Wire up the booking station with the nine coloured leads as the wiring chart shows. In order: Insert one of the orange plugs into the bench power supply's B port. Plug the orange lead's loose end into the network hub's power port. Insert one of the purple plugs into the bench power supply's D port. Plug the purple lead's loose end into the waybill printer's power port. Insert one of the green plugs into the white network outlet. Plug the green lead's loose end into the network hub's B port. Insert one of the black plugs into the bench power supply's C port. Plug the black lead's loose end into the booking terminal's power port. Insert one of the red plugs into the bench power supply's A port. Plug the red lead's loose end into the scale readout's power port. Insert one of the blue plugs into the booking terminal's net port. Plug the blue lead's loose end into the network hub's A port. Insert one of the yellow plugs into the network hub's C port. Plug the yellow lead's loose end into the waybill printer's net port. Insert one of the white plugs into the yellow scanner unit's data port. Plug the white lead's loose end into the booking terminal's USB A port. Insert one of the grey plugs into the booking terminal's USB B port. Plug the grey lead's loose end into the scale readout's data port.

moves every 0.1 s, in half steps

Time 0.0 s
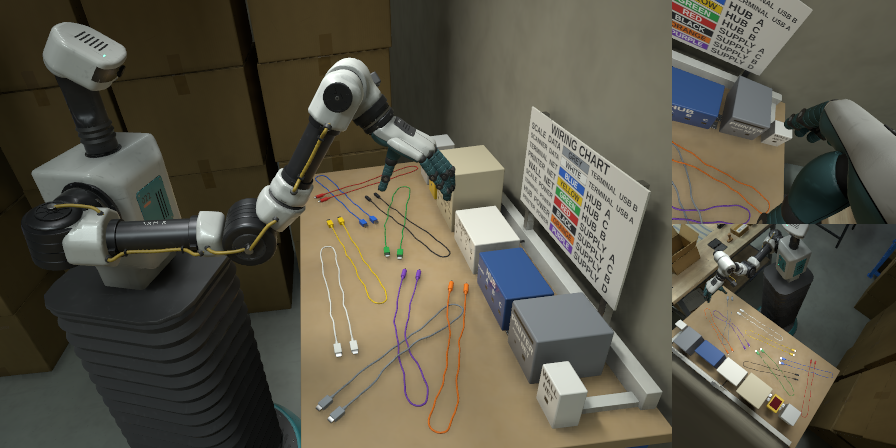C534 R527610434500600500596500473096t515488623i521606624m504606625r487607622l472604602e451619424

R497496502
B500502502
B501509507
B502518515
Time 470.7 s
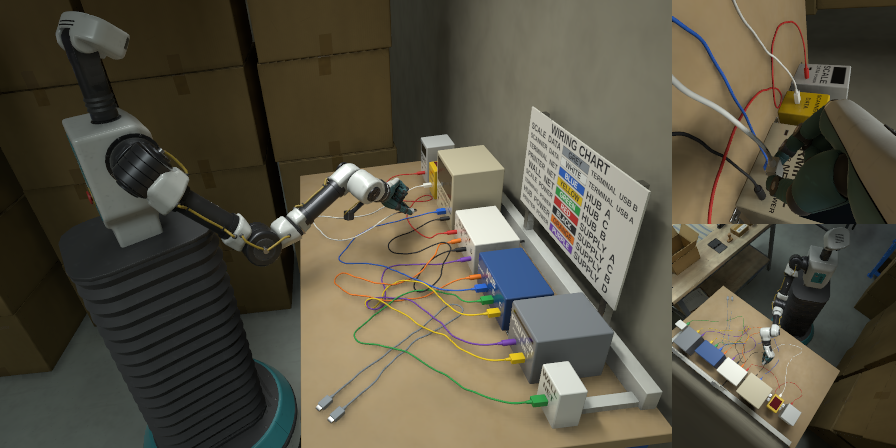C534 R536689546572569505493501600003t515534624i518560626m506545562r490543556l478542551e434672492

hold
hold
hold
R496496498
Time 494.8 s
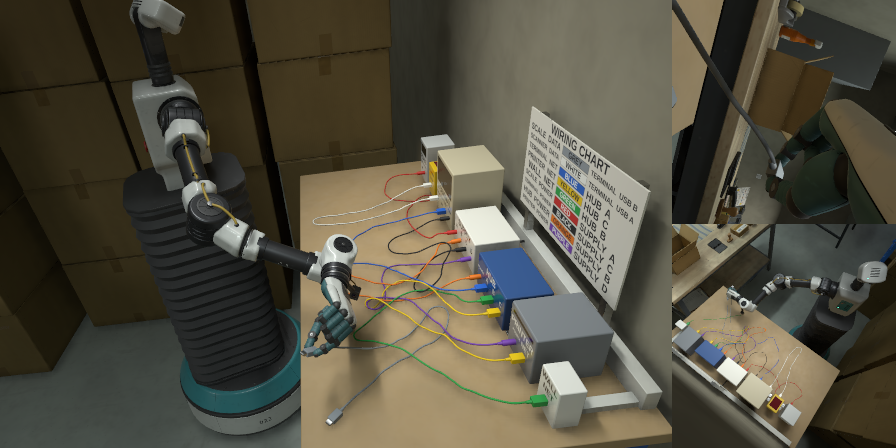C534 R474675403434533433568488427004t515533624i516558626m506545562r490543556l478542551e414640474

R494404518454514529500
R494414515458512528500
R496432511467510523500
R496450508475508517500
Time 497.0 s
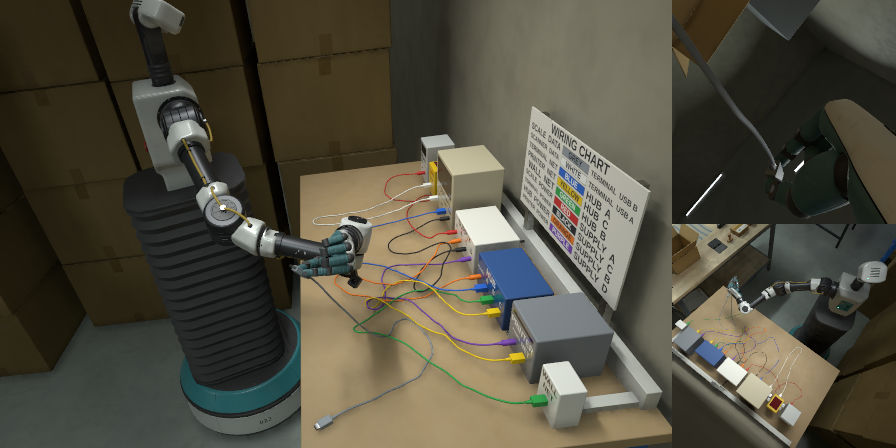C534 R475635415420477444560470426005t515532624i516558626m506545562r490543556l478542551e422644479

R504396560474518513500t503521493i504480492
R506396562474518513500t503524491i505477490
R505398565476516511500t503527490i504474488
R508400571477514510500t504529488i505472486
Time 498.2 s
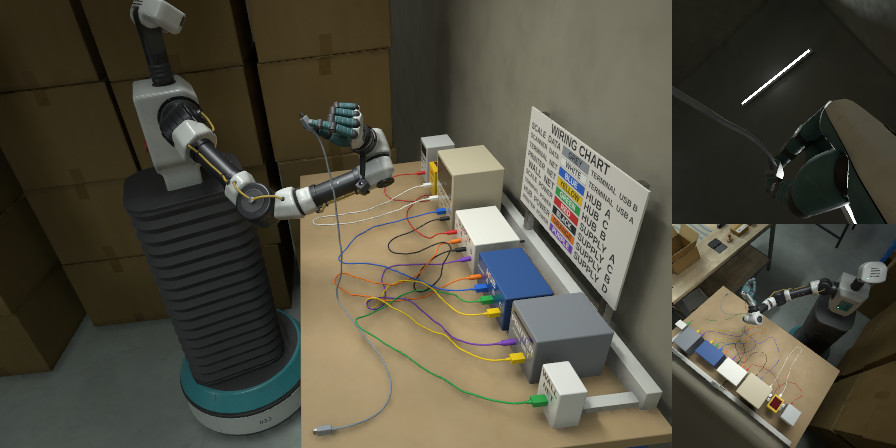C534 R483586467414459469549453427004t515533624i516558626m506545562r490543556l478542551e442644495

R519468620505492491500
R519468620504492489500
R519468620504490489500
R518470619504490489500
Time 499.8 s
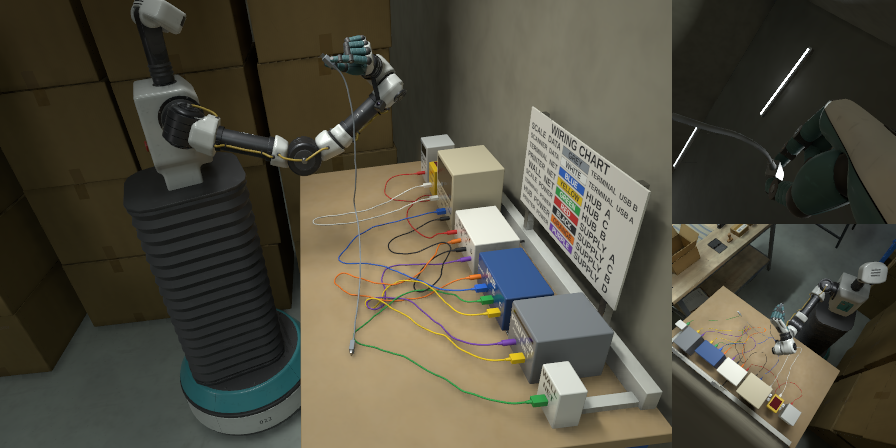C534 R493572526414480452551450430005t515532624i516558626m506545562r490543556l478542551e464639549

hold
R497498500
hold
hold
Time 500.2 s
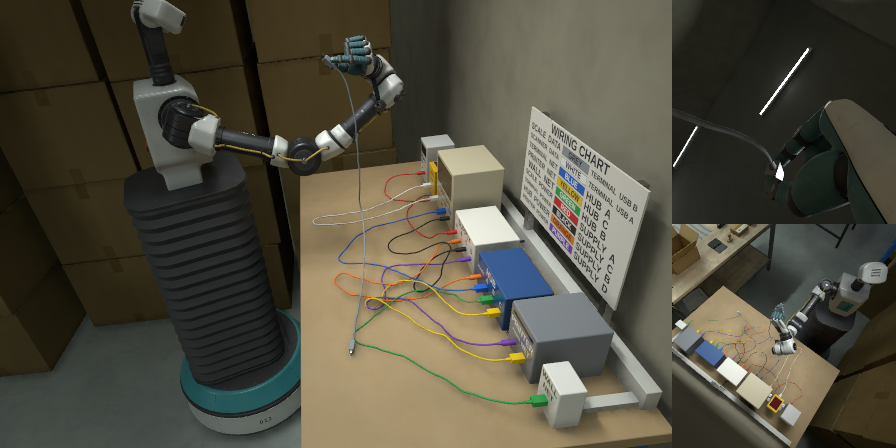C534 R493572526415480452551450430005t515532625i516558626m506545562r490543556l478542551e464639549

hold
hold
hold
hold
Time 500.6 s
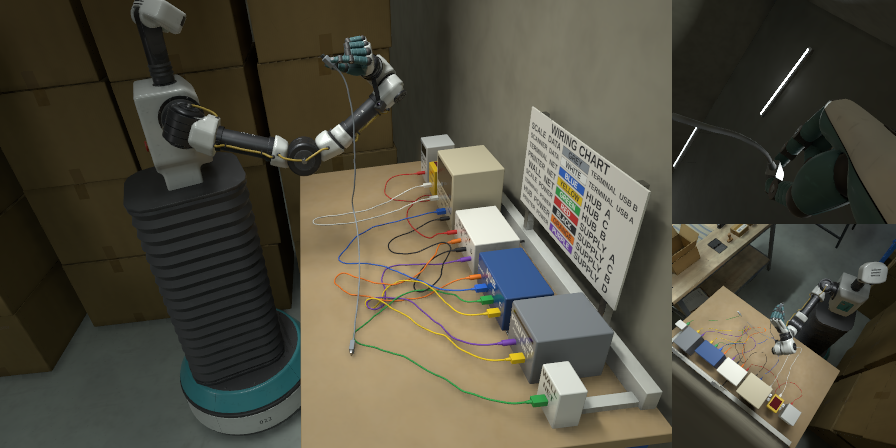C534 R493572526415480452551450430005t515532625i516558626m506545562r490543556l478542551e464639549

hold
hold
hold
hold
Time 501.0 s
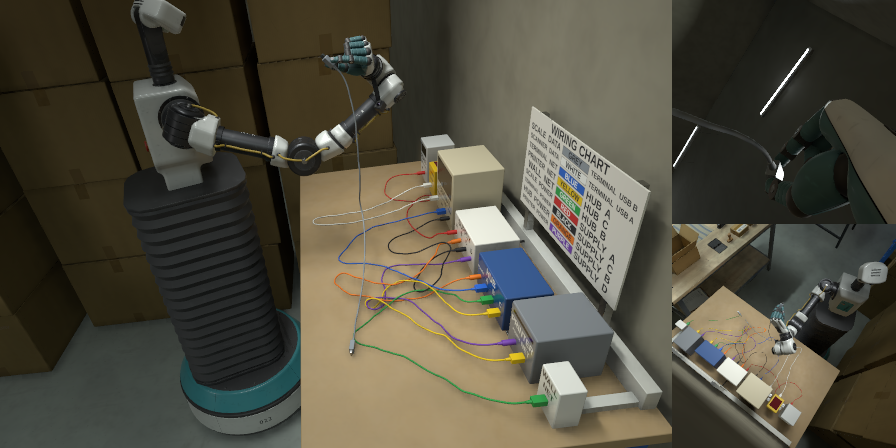C534 R493572526415480452551450430005t515532625i516558626m506545562r490543556l478542551e464639549

hold
hold
hold
hold
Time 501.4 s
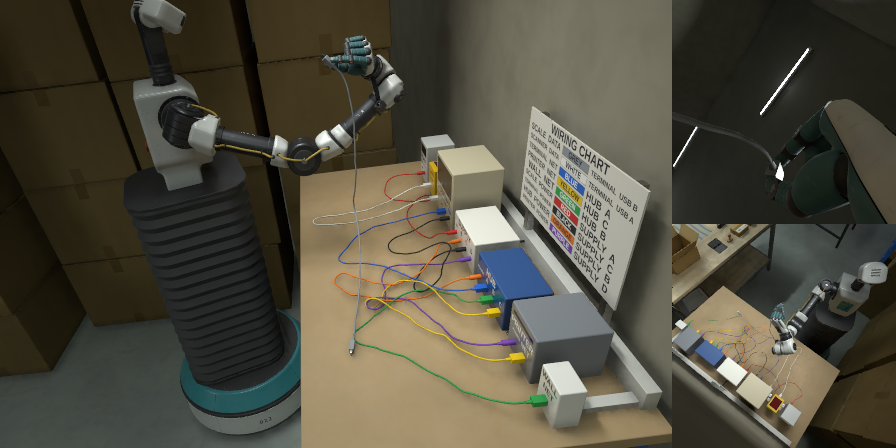C534 R493572526415480452551450430005t515532625i516558626m506545562r490543556l478542551e464639549

hold
hold
hold
hold
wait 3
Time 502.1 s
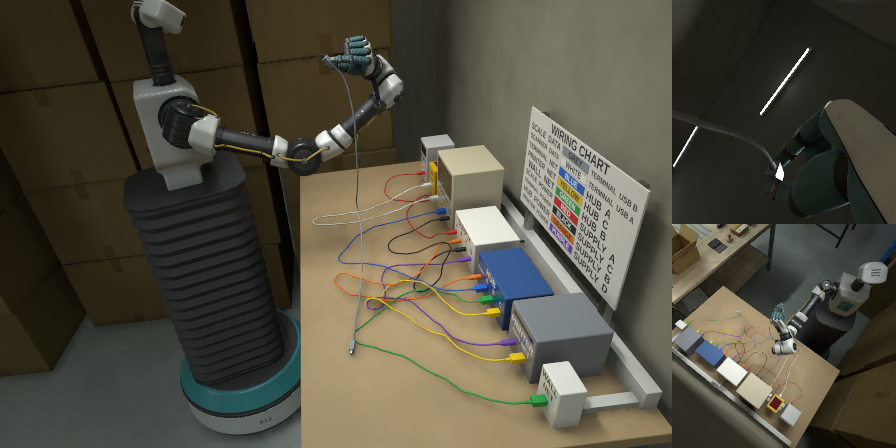C534 R493572526415480452551450430005t515532625i516558626m506545562r490543556l478542551e464639549

R474490503500498497500
R451484503498496494500
R424476504497494490500
R406472503496492485500
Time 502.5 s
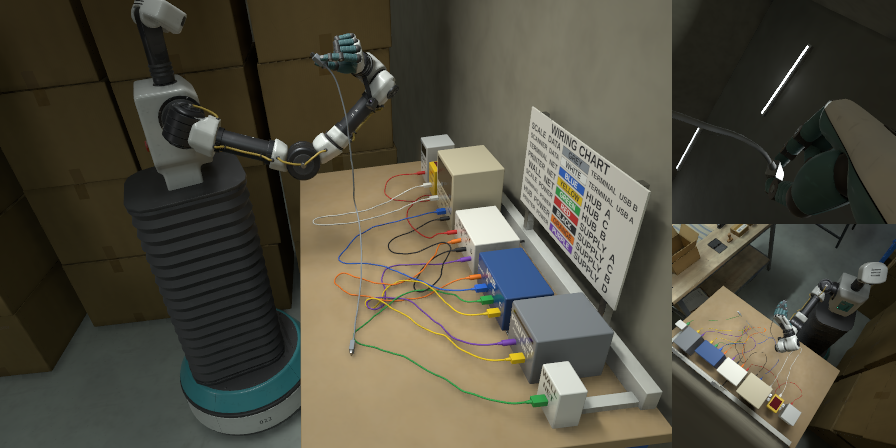C534 R485570526415482450551447432005t515532625i516558626m506545562r490543556l478542551e463643548

R390472503499490483500
R387482503502486486500t503518494i503483493
R418524499510480497500t503521492i504480491
R458570495520476509500t503524491i504477490
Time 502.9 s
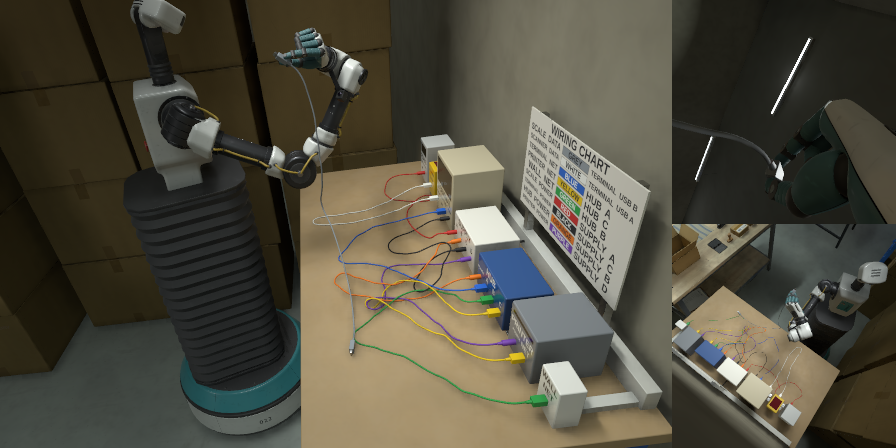C534 R465569526420491441553444436004t515532624i516558626m506545562r490543556l478542551e458650550

R505598493527476522500t503527489i504475488
R535604493527478527500t504529488i503472486
R553602493524478527500t506529487i503470485
R559600494523476525500
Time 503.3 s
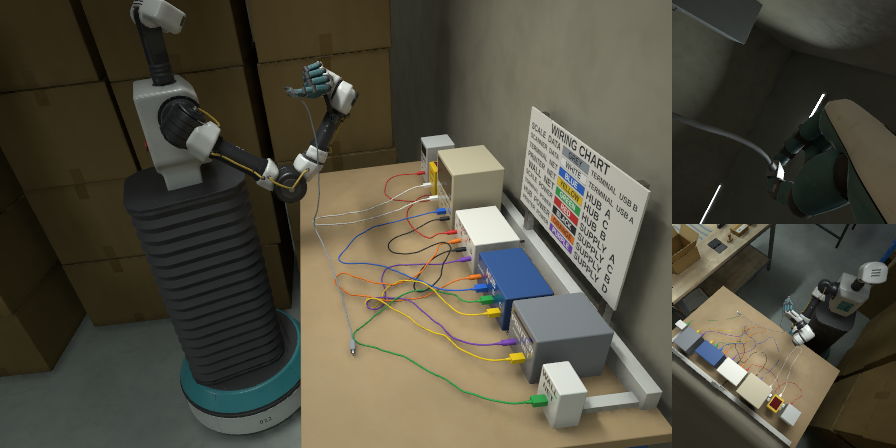C534 R471590523432490427571466438003t514533624i516558626m506545562r490543556l478542551e449663553

R560596496523474520500i505471486
R563592499524470517500
R567590501524464511500
R569586504526460507500
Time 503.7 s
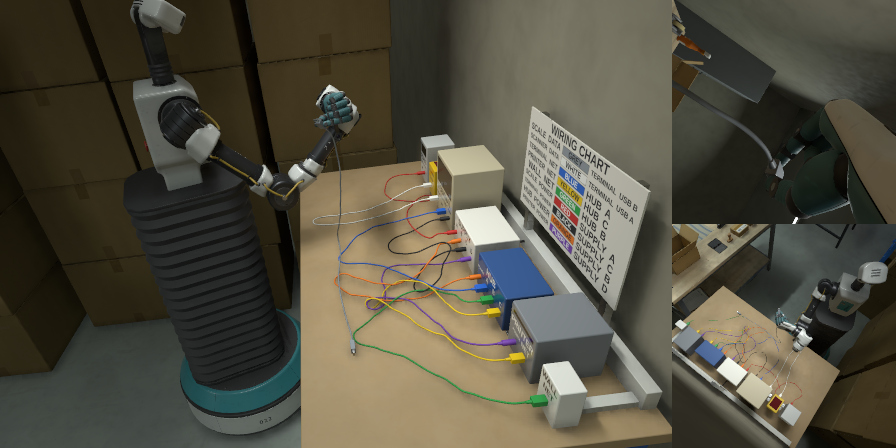C534 R485610522450495414586485451003t516533624i516558626m506545562r490543556l478542551e442670556

R571582505528456503500
R573576506530452499500
R575572507533450497500
R573566508535450495500
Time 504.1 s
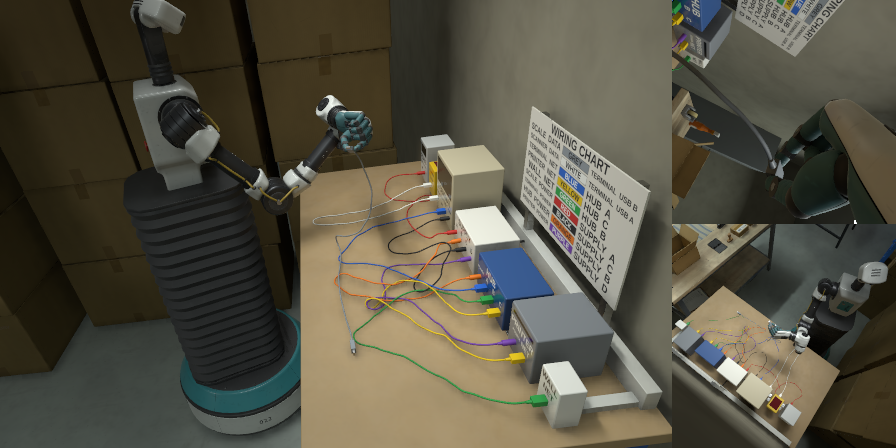C534 R502627522479514403597494478003t516533624i516558626m506545562r490543556l478542551e437674557

R571564510536450497500
R569564509536450500500
R568566512535450503500
R565570515532448505500
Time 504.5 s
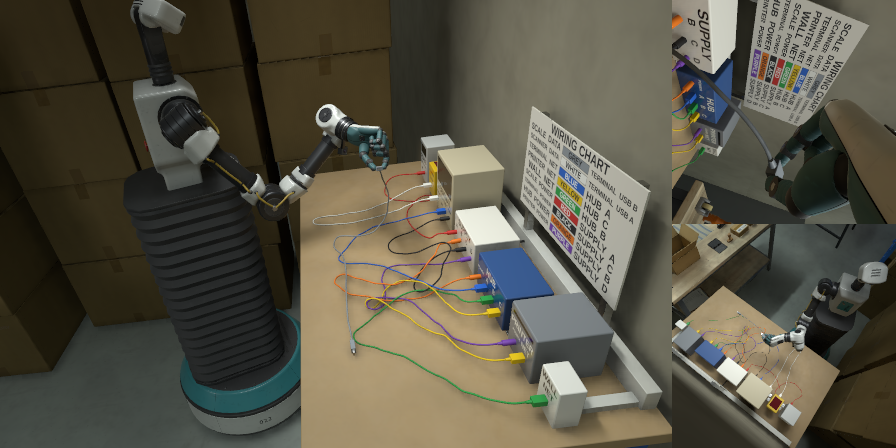C534 R518643524512538408599496511003t516533624i516559626m506545562r490543556l478542551e434676552

R562578520529448508500
R555584525525448509500
R544588536519450508500
R534592547513450510500
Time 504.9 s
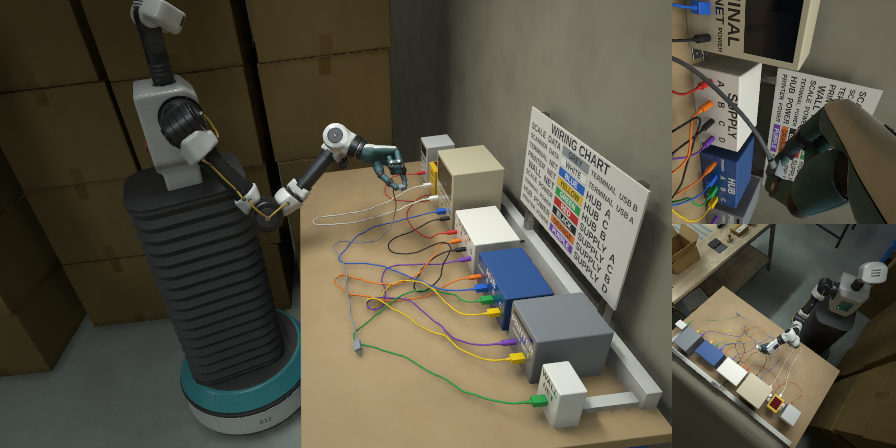C534 R531661530538554425590497544003t516533624i516559626m506545562r490543556l478542551e430679540

R526588556507448509500
R526580561506444508500
R525564564505442506500
R527548563505442506500
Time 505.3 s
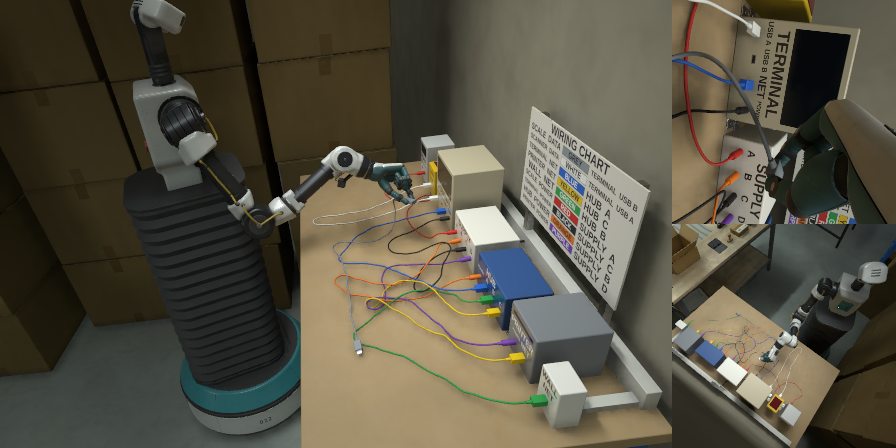C534 R537679543558561446568500573003t516533624i516559626m506545562r490543556l478542551e425681536

R528534564503440508500
R531524565503438508500
R531516565502440506500
R531512562502442506500
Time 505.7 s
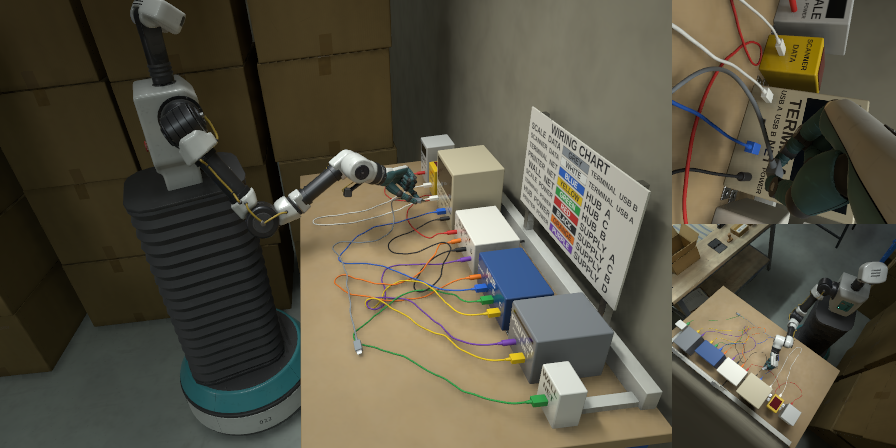C534 R544686557571565474533501594003t516533624i516559626m506545562r490543556l478542551e430678533

R530508558502444506500
R528504552502450506500
R521502542501460504500
R514500530500470503500
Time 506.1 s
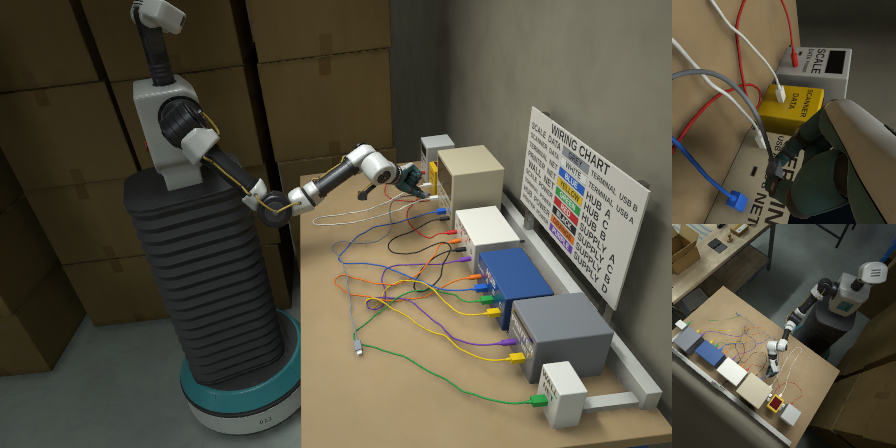C534 R550689569573569500500500600003t516533624i516559626m506545562r490543556l478542551e441671535

R505498516501484502500
Rt503526490i505473488
Rt502517494i503480492
Rt501513496i502485495
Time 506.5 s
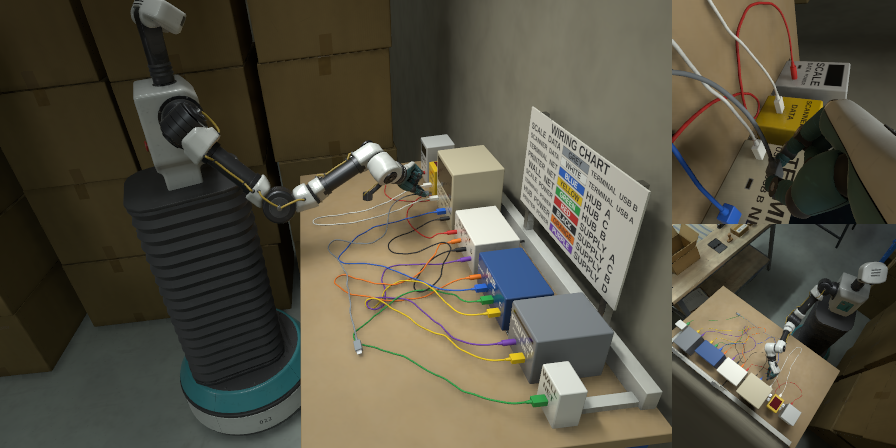C534 R551689571572569505493500600003t516533624i516559626m506545562r490543556l478542551e443669536

hold
hold
hold
R500496500
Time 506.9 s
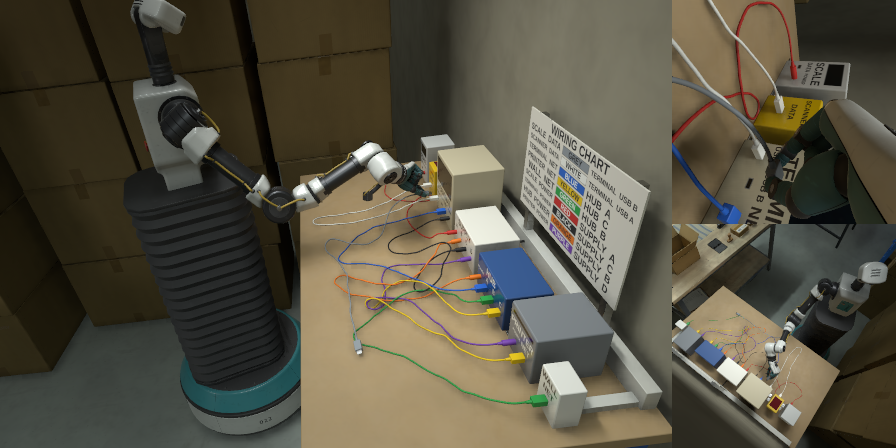C534 R551689571572569505493500600004t516532624i516559626m506545562r490543556l478542551e443669536

hold
hold
hold
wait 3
R504514502500498500500
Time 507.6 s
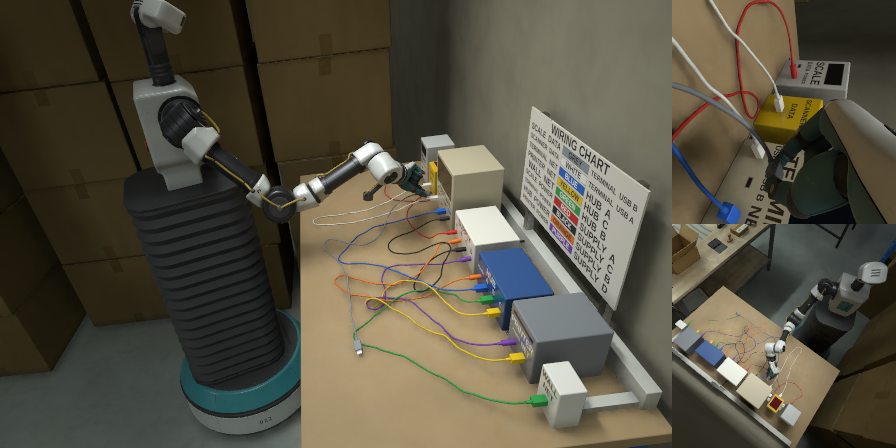C534 R551689571572569505493500600004t516532624i516559626m506545562r490543556l478542551e443668536

R511532504501496502500
R521546507501494502500
R523548507501494502500
R522538505t501516495i503483494
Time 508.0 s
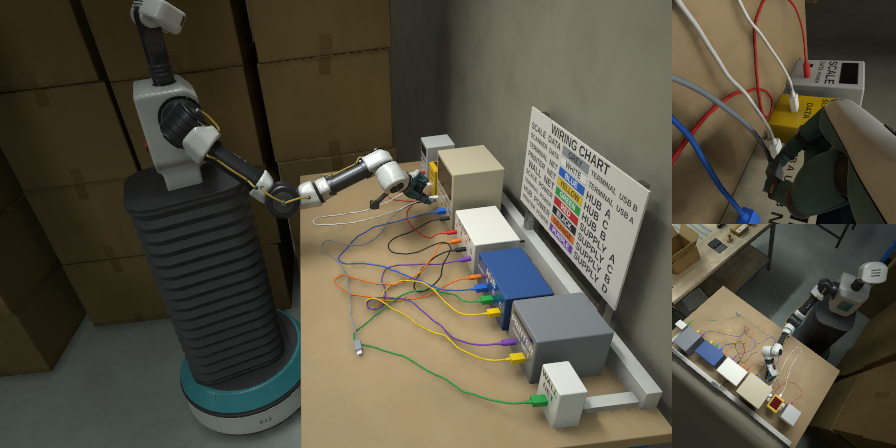C534 R555698572571570508490499599004t516532624i516559626m506545562r490543556l478542551e447665538

R518520504t501519494i504480492
R510504503502500499500t501522492i504477490
Rt501514496i502484495
Ri499485494
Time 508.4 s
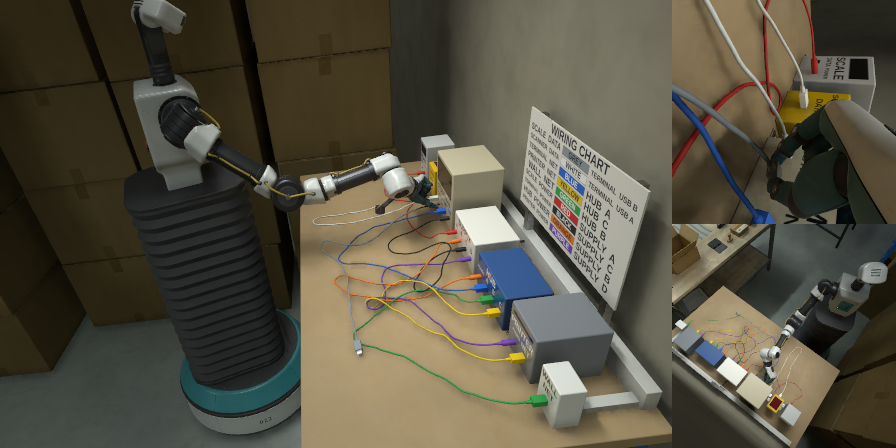C534 R558701572571570509489498599004t513533624i520558626m506545562r490543556l478542551e450662540

Rt505514496
hold
hold
hold
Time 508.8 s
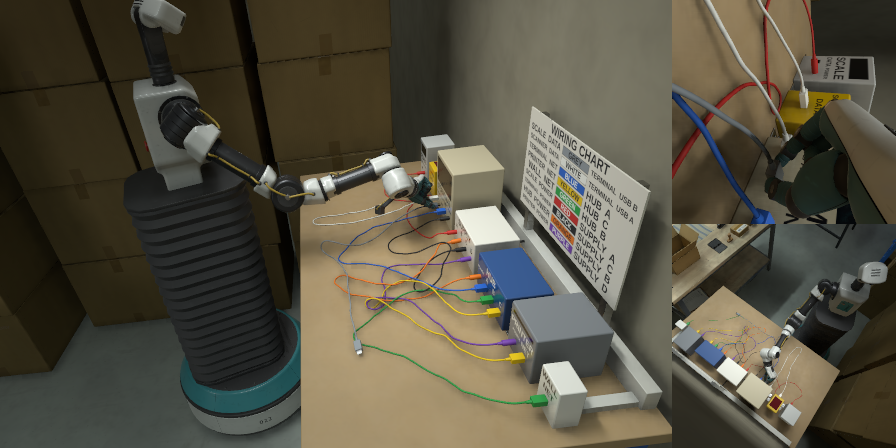C534 R558701572571570509489498599005t516532624i516558626m506545562r490543556l478542551e450662540

R501494502500504500500
R502494503502508499500
R505496503
R504498502
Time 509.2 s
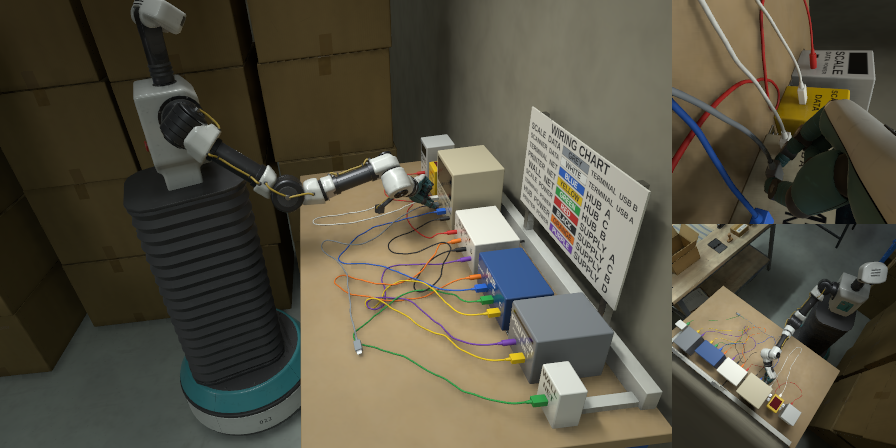C534 R559701572571570507493497600005t516532624i516558626m506545562r490543556l478542551e449663541

R506494501
R504494502
R507494502
R508496501500500500500t501518494i503483494
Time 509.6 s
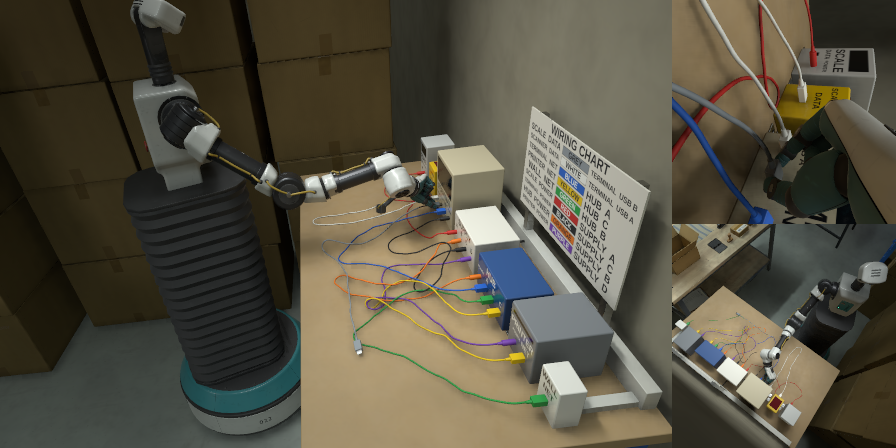C534 R560701572571570507493497600005t517532624i516558626m506545562r490543556l478542551e451661542

R507496499t500521492i504480492
Rt500524491i504477491
Rt500526490i504474488
Rt500528489i502471486
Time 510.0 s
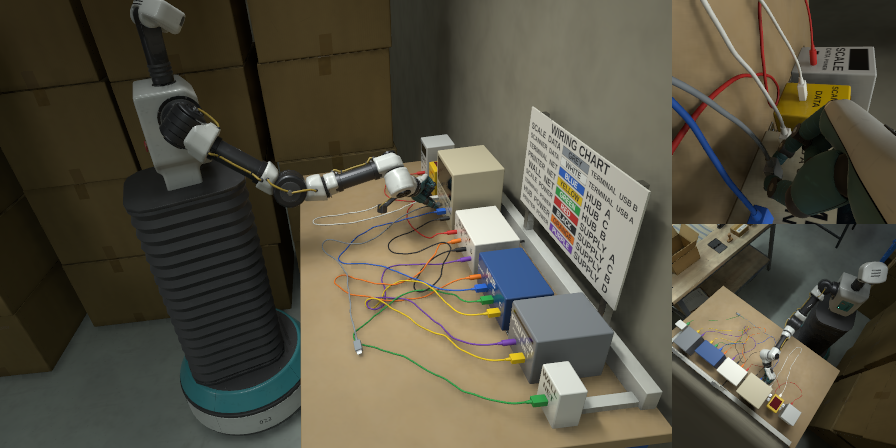C534 R561701572571570507492497600004t517533624i518559626m506545562r490543556l478542551e452660542

Rt502529488i504469485
Ri506470485
R504494499499498498500t503533484i507465481
R507494499499496498500t503535483
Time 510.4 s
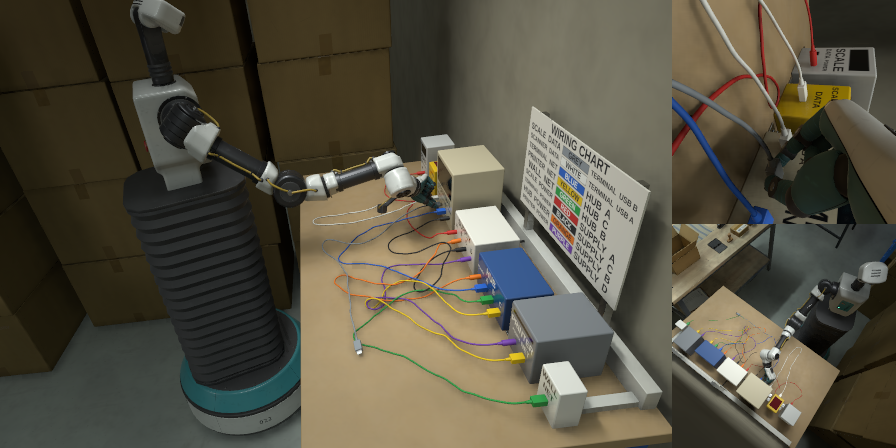C534 R561701572571570508492497600003t517533624i516558626m506545562r490543556l478542551e452660542

R510494497499496498500i508464480
R512494498
R514494499
R516494500t501534484
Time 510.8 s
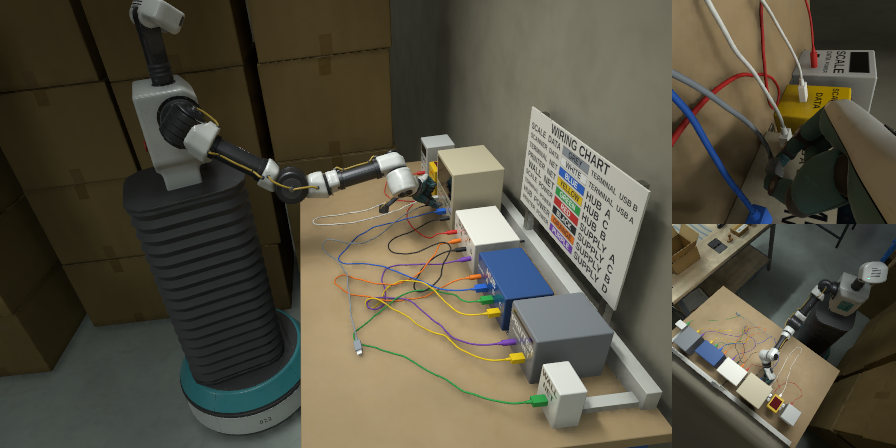C534 R561701572570570509490498599003t518534624i516559626m506545562r490543556l478542551e454657543

R517496499500500497500
R517496499
R519496498t501533484
R513498500500500500500
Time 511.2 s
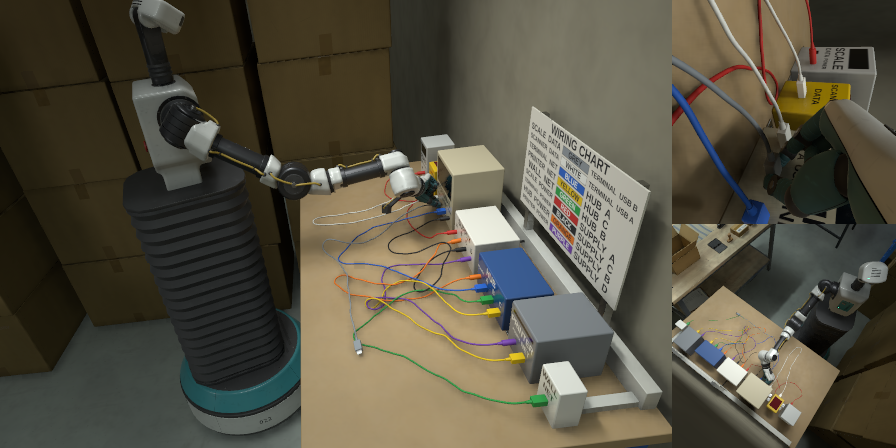C534 R563701572571570510489497599003t518534624i516559626m506545562r490543556l478542551e456654544

R507496499
hold
R499494498
R489494499
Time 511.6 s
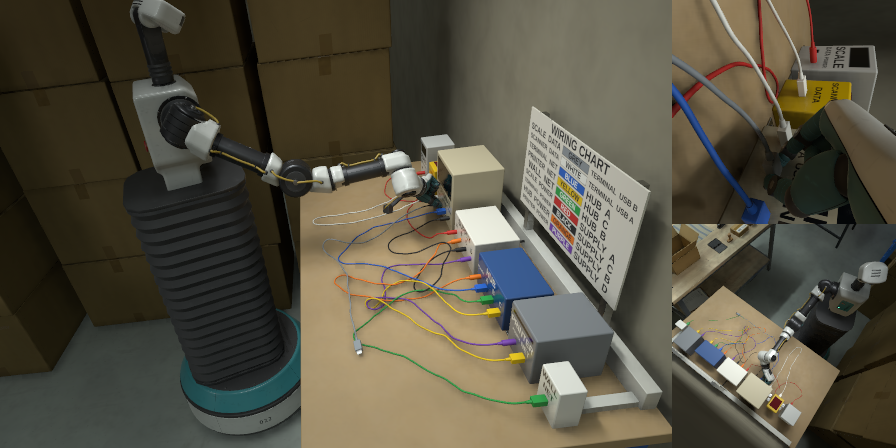C534 R564701572571570510489497599003t518534624i516559626m506545562r490543556l478542551e457653544

R483496498
R483496498500502500500
hold
Rt505534483
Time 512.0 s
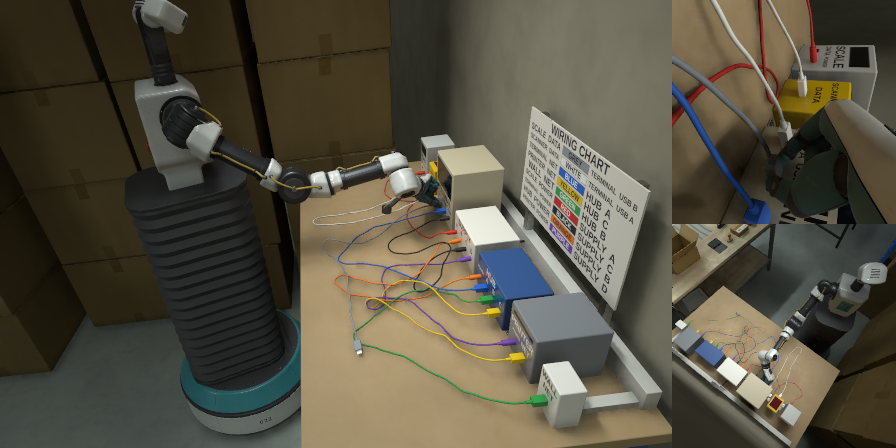C534 R564701572571570509490497599003t515534624i516559626m506545562r490543556l478542551e454657543

hold
R493494501500500500500
hold
hold
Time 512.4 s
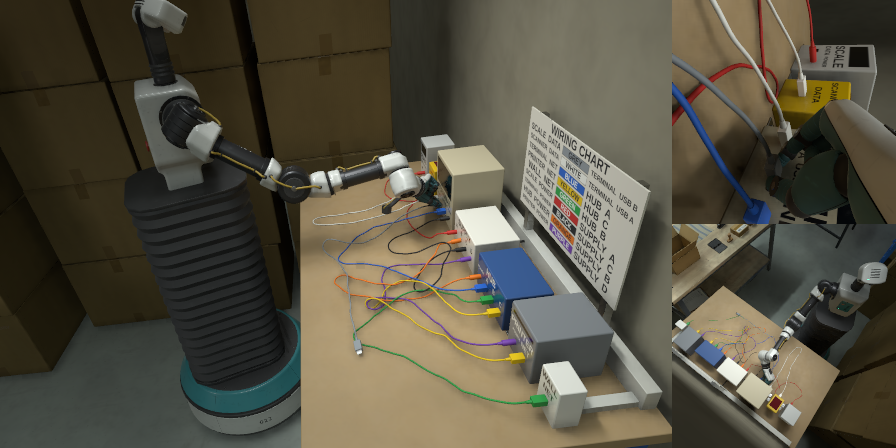C534 R564701572571570509490497599003t516534624i516559626m506545562r490543556l478542551e454657543

R493494501
Rt505530487i506468484
Rt502513496i502486495
Rt500499500i500501500
Rt500497500i500503500
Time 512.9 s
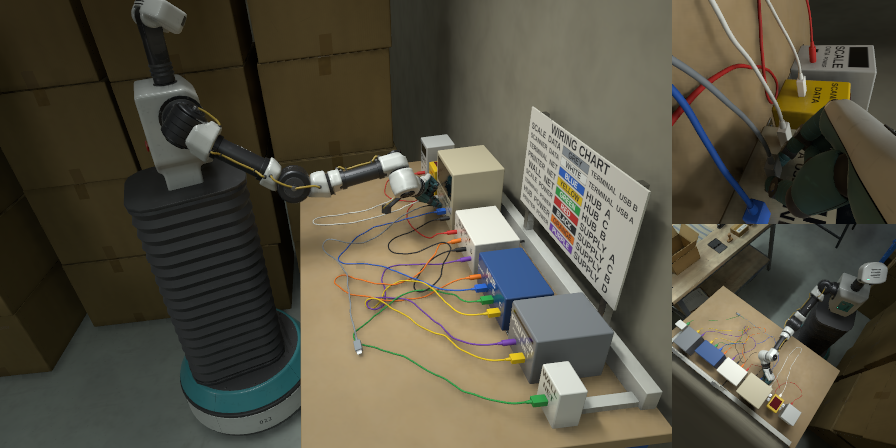C534 R563701572571570509490497599005t516532624i515560626m506545562r490543556l478542551e454657543

Rt500496500i500504500
Rt499494500i499506499m500499504r500498504l500499503
Rt499497500r500499503
Ri500502499m500499508r500498507l501498506
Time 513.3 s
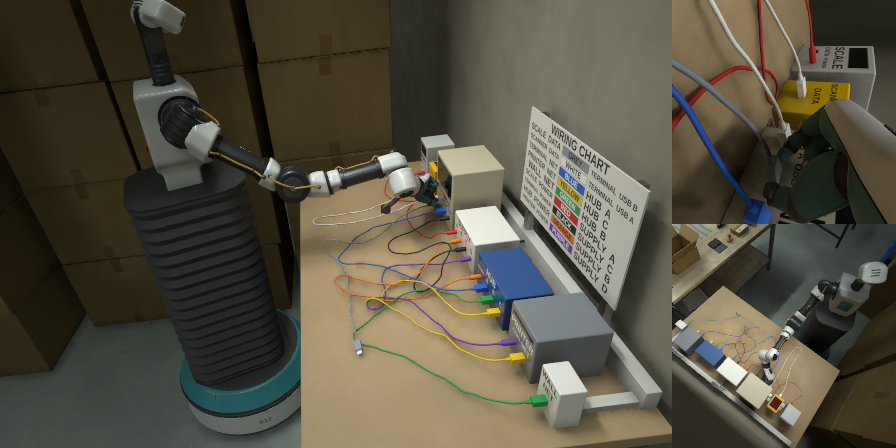C534 R563701572571570509490497599013t515527624i515566625m506544566r490542559l478541553e454657543

Rt500501500m500500505r500499504l500499503
Ri500499500m500500503r500500504l501498503
Rm500500502r500500502l501499503
Rm500500502r500500502
Rm500500502r500500502l500500502
Rm500500502r500500502
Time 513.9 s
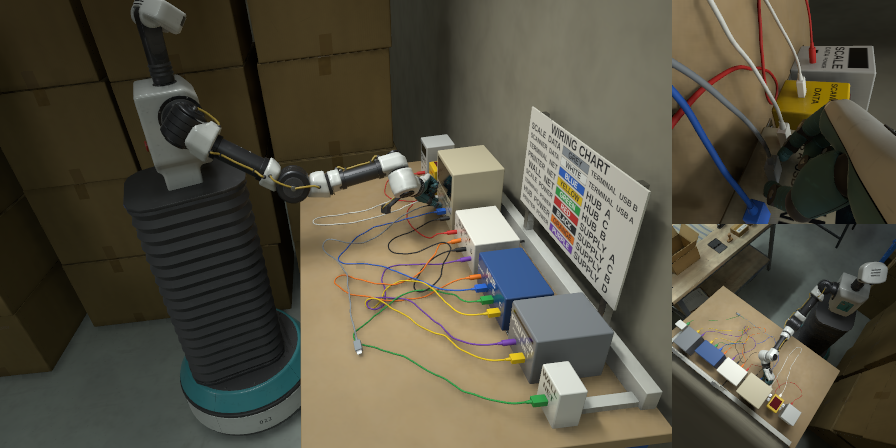C534 R563701572571570509490497599012t515528624i515566625m507543572r490541565l479539559e454657543

R493490501m500500502r500499501
R487478500m500500502r500499501
R479464496
R468452489498502501500
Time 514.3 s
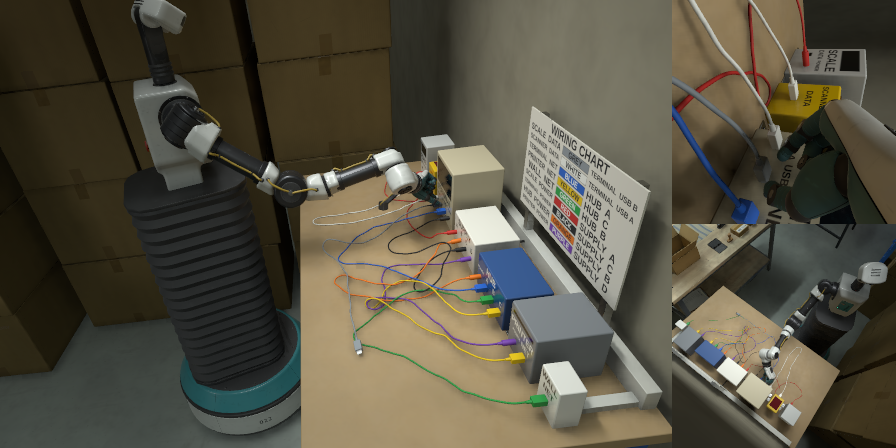C534 R561696571571570509490497599012t515528624i515566625m507543574r490540566l479539559e452660541

R460454473498510501500
R458466444500524500500
R460484417500534500500
R464494403499538498500
